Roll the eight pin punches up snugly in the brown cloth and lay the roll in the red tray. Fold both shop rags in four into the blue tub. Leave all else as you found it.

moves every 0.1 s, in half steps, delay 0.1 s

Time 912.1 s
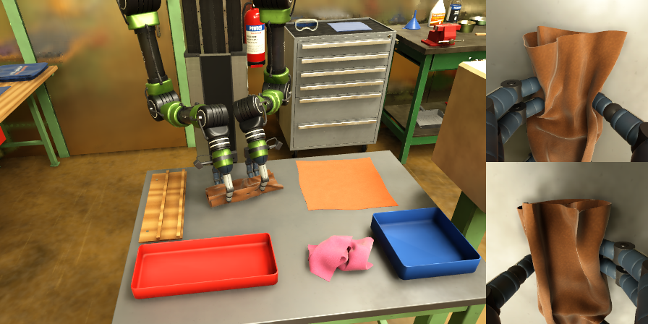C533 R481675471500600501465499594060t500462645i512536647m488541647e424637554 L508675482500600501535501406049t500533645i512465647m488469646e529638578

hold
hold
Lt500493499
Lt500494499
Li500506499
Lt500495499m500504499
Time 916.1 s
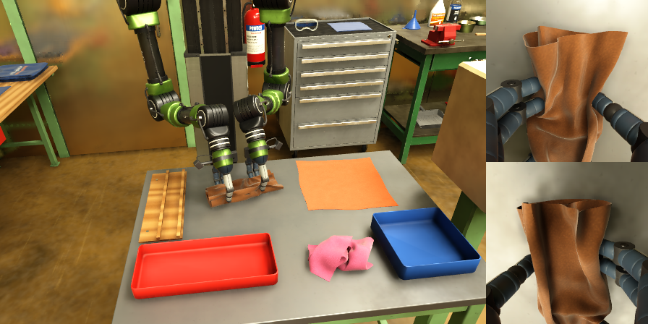C533 R481675471500600501465499594059t500462645i512536647m488540647e424637554 L508675482500600501535501406049t500533645i512465647m488469646e529638578

hold
hold
hold
hold
hold
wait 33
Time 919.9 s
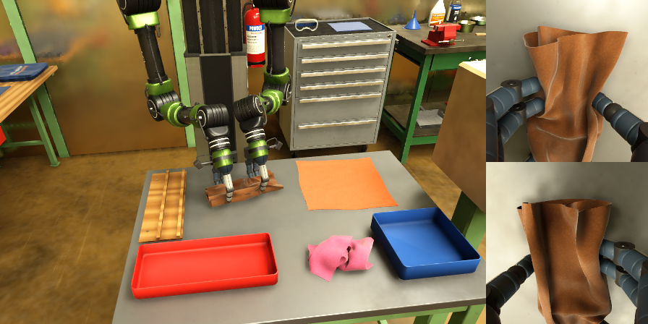C533 R481675471500600501465499594059t500462645i512536647m488540647e424637554 L508675482500600501535501406049t500533645i512465647m488469646e529638578

Lt500494499
hold
hold
Lt500493499
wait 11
Lt500491499i500508499m500506499
R498502502 L500502502t500488498i500511498m500508499
R498500502 L500502502502500502500m500509499
R498498502 L500500502
R498498502t500506499i500497499 L500498502i500509499
R500496500t500507499i500496499m500492499 Lt500495500i500506500m500504500
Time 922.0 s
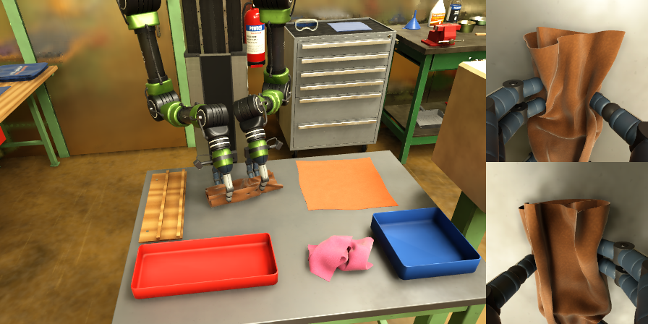C533 R481675471500600501465499594058t500462645i512536647m488540647e424637554 L508675482499600501535501406044t500531645i512468646m488471646e529638577

R500496500502500502500t500507500i500495500m500491499 L498498502t500494499i500506499m500505499
Rt500508499i500495500m500490499 L498498502t500493499i500507499m500505499
R498496502t500506499 Lt500492499i500508499m500506499
Rt500507499i500495499m500492499 L500498504t500491498i500508499m500506499
Rt500508499i500494499m500492499 L500498504t500490498i500509499m500506499
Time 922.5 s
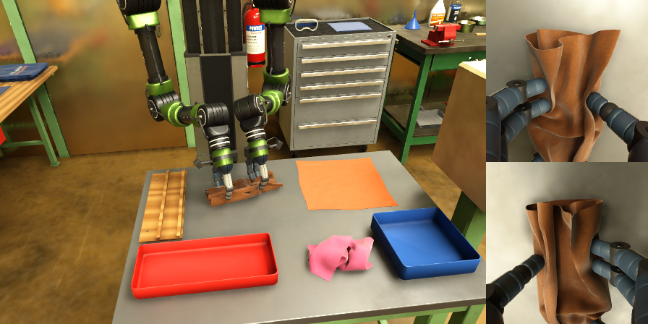C533 R481674471499600502465498594047t500468645i512532646m488533646e424637553 L508674482499600502535502406038t500528645i512471646m488476646e529638577

Rt500508499i500493499m500493499 Lt500489497i500510498m500506498
Rt500508498i500493499m500493499 Lt500491498i500508499m500507499
Rt500508498i500492499m500492499 Lt500494499i500506499m500506499
Rt500507499i500493499m500492499 Lt500498500i500503500m500504500
Rt500506499i500494499m500493499 Lt500501502m500502501
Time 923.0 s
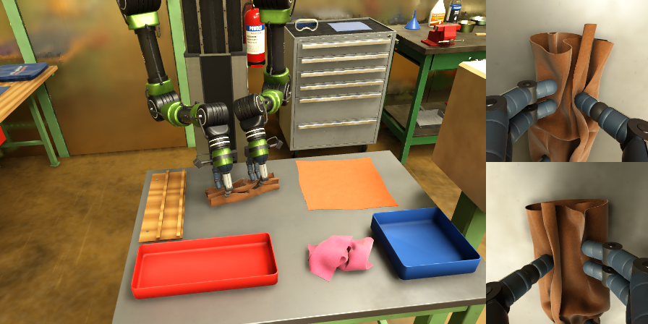C533 R481674471499600502465497594026t500479643i512523645m488523645e424637553 L508674482499600502535502406016t500516642i512482645m488483644e529638577

Rt500505500i500495500 Lt500502502i500499501m500500501
Rt500502500m500497500 Lt500502502
Rt500499502i500499501m500500501
Rt500498502 Lt500501501i500500501m500500501
Rt500498502i500501501
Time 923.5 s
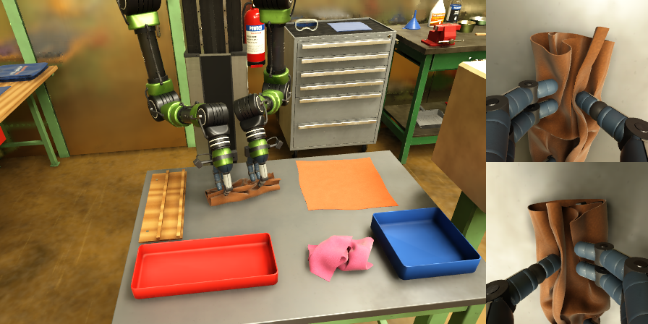C533 R481674471499600502465498594014t500485643i512516645m488516645e424637553 L508674482499600502535502406018t500518645i512482645m488484645e529638577

Rm500500501 Lt500501500
Rt500499501
hold
hold
R500496502t500499500m500501500 L498496502502500500500
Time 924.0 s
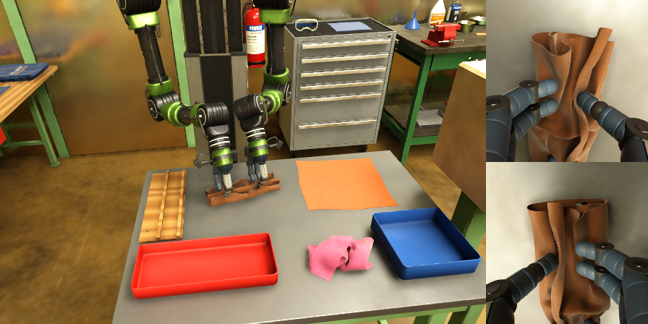C533 R481674471499600502465498594017t500482645i512517646m488517646e424637553 L508674482499600502535502406019t500519645i512482646m488484646e529638577

R500492502502500500500t500498500i500502500m500503500 L498492502t500502500i500498500m500498500
R500488502t500496501i500504501m500504501 L498488502504500502500t500503500i500497500m500496500
R500488502504500502500t500495501i500505501m500505501 L498488502t500505500i500495500m500494500
R498490502t500494500i500506500m500505500 L498490502t500505500i500495500m500494500
Ri500504500m500504500
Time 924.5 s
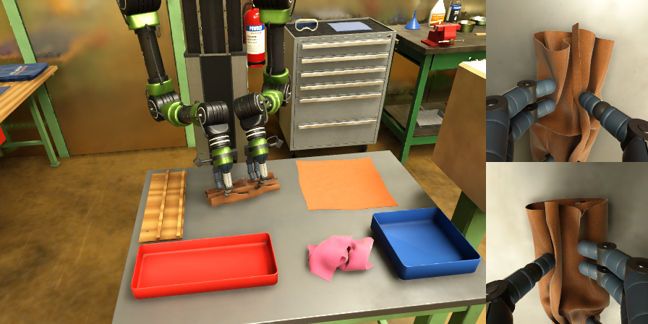C533 R481673471499600503465497594024t500479646i512520646m488520647e425637553 L508673482499600504535504407025t500522645i512479646m488480646e528638576

hold
Rt500497500i500504500m500504500 Lt500503500i500496500m500496500
Rt500497500
L500498502
Li500499500
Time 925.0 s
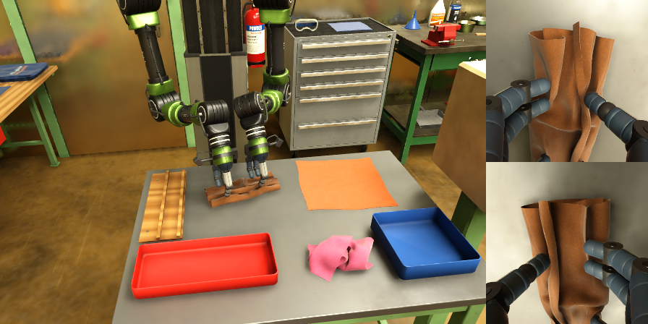C533 R481672471498600504465495594036t500473645i512526646m488526646e425637552 L507672482498600504535504407036t500527645i512474646m488474646e528638576

Rt500497500i500503500m500503500 Lt500503500i500497500m500497500
R500498504 L498498502
hold
hold
Rt500497500i500503500m500503500 Lt500503500i500497500m500497500
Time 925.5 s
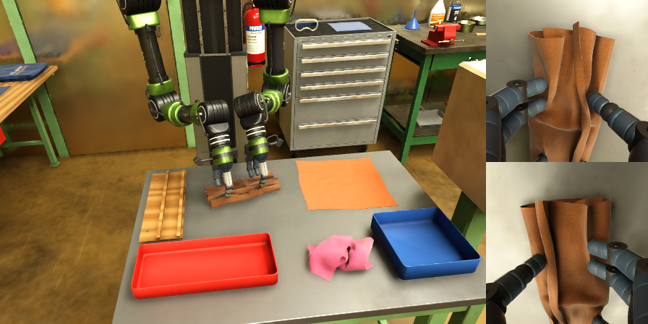C533 R481672472498600504465495594043t500470645i512529646m488529647e425637552 L507672482498600504535504407042t500530645i512470646m488471647e528638576

R498498502m500503500
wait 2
Rt500497500i500503500m500504500 Lt500504500i500497500m500496500
Rt500497500
hold
R498500502m500501500 L498498502m500499500
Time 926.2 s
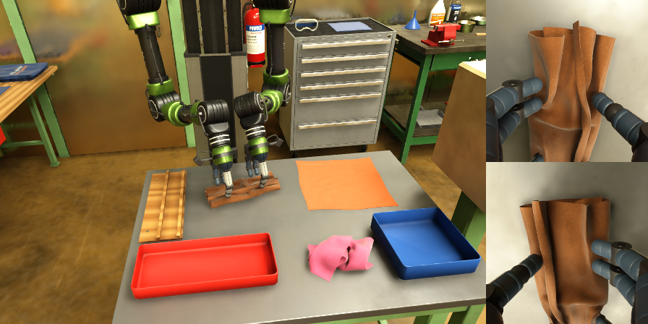C533 R481672472498600504465495594052t500465645i512534646m488534647e425637552 L507672482498600504535504407052t500535645i512466646m488466647e528638576

Rt500497500i500504500m500503500 Lt500503500i500496500m500497500
Rt500497500
R498498502
hold
Rt500496500i500503500m500503500 Lt500503500i500497500m500497500
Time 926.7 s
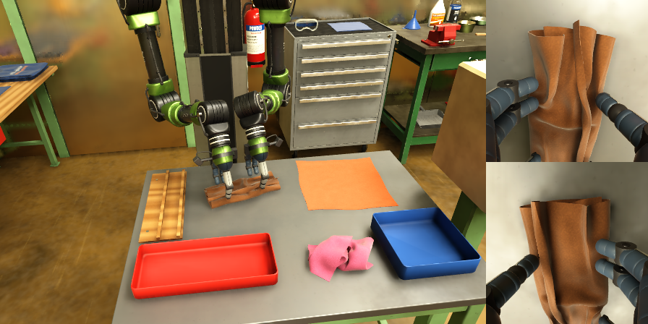C533 R481672472498600504465495594059t500462645i512538646m488537646e425637552 L507672482498600504535504407059t500539645i512462646m488463646e528638576

Rm500503500 Lm500497500
R498498504
Rt500499500
Rt500497500i500503500m500504500 Lt500503500i500497500m500496500
hold
hold
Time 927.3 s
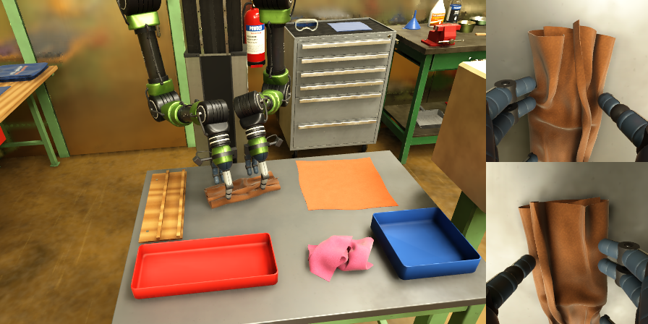C533 R481672472498600504465495594066t500458645i512541646m488541646e425637552 L507672482498600504535504407066t500542645i512459646m488459646e528638576

Rm500501500 Lm500499500
Rt500497500i500504500m500503500 L498498502t500504500i500496500m500497500
hold
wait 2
Rt500497500i500503500m500503500 Lt500503500i500497500m500497500
Rm500503500 Lm500497500
